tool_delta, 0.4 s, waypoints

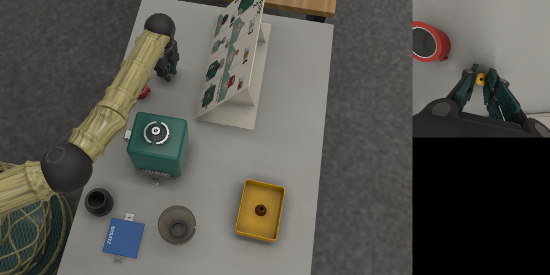R -127 1247 763, 0 100 1, 54 -1 84, 21. Camera 1275, 0 92 39, 100 0 0

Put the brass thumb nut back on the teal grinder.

R497496415500499479492
